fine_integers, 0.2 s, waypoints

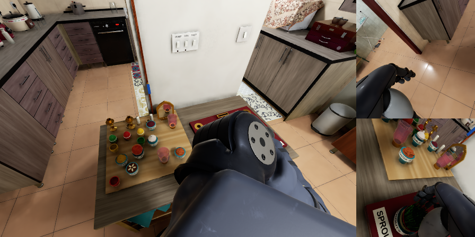R 61 -504 80, 0 0 -100, 100 0 0, 70, tips 15 4 125, 21 89 125, 4 89 126, -12 90 122, -28 91 108. L 400 340 297, 0 0 -100, -98 -20 0, 96, tips 15 12 123, 21 -106 124, 4 -106 125, -13 -107 122, -28 -104 102. Base. Head -61 47. Camera 88 -70 726, 33 -60 -73, -88 -48 0
6080,-50367,7973,22175,22216,-11,7047,1507,388,12458,2119,8922,12545,354,8948,12561,-1245,9013,12180,-2790,9136,10850,39955,33993,29709,24290,-19879,-15,9600,1511,1200,12309,2107,-10566,12423,400,-10620,12530,-1251,-10690,12154,-2811,-10439,10220,0,0,0,-10729,8215

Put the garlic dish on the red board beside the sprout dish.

7665,-51028,12366,22360,22010,-16,7005,1511,413,12460,2115,8943,12543,360,9008,12562,-1241,9034,12180,-2777,9115,10857,39956,33994,29709,24288,-19879,-13,9600,1511,1200,12309,2106,-10565,12424,400,-10619,12530,-1251,-10689,12154,-2811,-10439,10221,0,0,1,-10725,8214
